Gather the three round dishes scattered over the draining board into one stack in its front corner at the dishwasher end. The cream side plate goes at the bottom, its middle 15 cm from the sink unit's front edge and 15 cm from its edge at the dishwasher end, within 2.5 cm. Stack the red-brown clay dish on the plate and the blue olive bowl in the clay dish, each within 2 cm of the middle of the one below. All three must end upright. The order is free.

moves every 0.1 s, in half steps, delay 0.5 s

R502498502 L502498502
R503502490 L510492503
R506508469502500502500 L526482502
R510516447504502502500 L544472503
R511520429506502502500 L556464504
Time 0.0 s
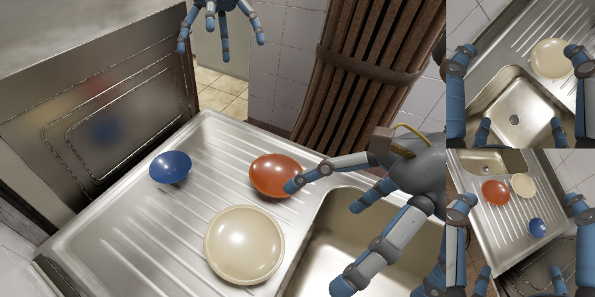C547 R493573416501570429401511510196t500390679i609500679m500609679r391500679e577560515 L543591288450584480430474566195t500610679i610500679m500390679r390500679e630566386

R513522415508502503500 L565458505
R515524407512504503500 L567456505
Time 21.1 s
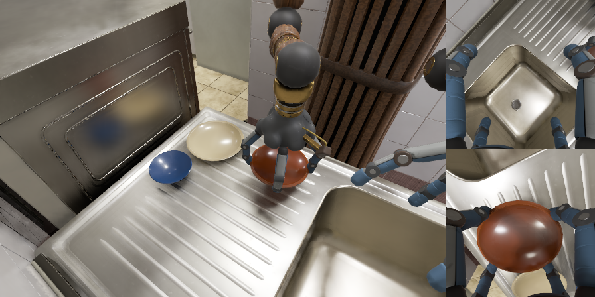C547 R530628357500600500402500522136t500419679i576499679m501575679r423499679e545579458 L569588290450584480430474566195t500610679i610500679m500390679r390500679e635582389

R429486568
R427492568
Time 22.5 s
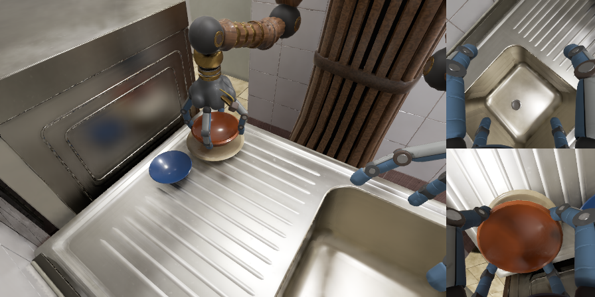C547 R486632396501600500402501522136t500419679i576499679m501575679r423499679e549582477 L569588290450584480430474566195t500610679i610500679m500390679r390500679e635582389

hold
R500500502t500504500i489501500m500490500r511501500
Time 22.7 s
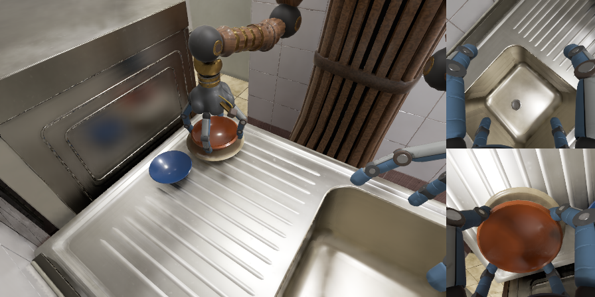C547 R486636396501600500402500522136t500419679i575499679m500575679r423499679e550582477 L569588290450584480430474566195t500610679i610500679m500390679r390500679e635582389

Rt500501500i496500500m500497500r504500500
Rt500499500i501500500m500501500r499500500
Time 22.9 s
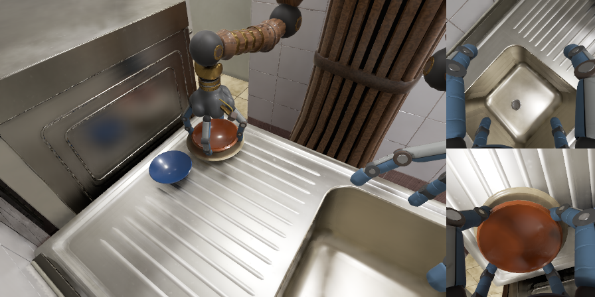C547 R486638396500600500402500522136t500419679i575500679m500575679r423499679e550582478 L569588290450584480430474566195t500610679i610500679m500390679r390500679e635582389

Rt500499500i501500500m500501500r499500500
Rt500498500i502500500m500502500r499500500
Rt500498500i502500500m500502500r498500500
Rt500495500i507500500m500507500r494500500
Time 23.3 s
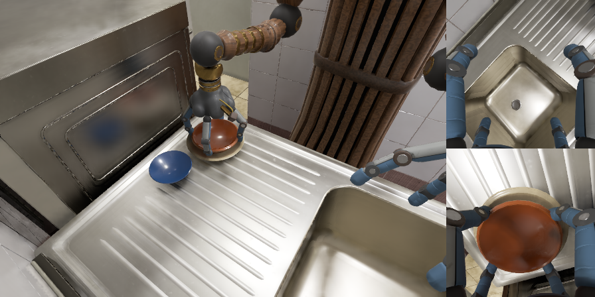C547 R486638396500600500402500522140t500418679i577499679m500577679r421499679e550582477 L569588290450584480430474566195t500610679i610500679m500390679r390500679e635582389

Rt500491500i512501500m500513500r489501500
Rt500494500m500511500r488501500
Rt500498500i509500500m500510500r488501500
Rm500506500r496500500
Ri501500500m500504500r501500500
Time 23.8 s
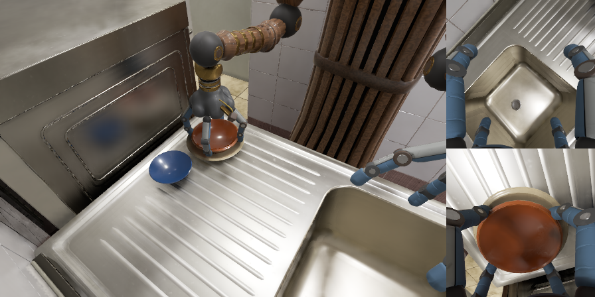C547 R486638396500600500402500522142t500416679i578499679m500578679r420499679e550582477 L569588290450584480430474566195t500610679i610500679m500390679r390500679e635582389

hold
Rr502500500
